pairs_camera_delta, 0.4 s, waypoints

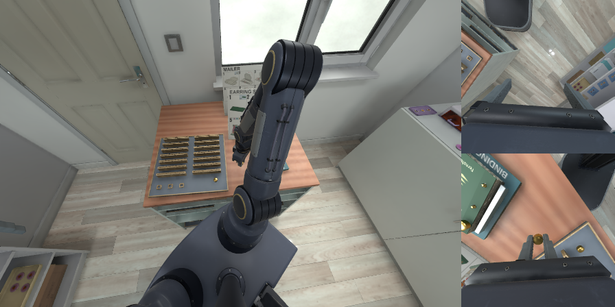R 55 45 783, 0 56 83, -53 70 -48, 19. L -608 240 386, 0 56 83, -69 60 -40, 110. Base. Head -46 56. Camera 756, 0 -56 -83

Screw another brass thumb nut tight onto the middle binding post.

R: position x=+79 y=-38 z=+15 rotation rx=+0.3 ry=-10.5 rz=-15.3 grip=-19 | L: position x=+0 y=+0 z=+0 rotation rx=+0.0 ry=-0.1 rz=+0.0 | base forward=+0 left=+0 turn_left=+0.0 | head pan=+0.1 tilt=+0.0
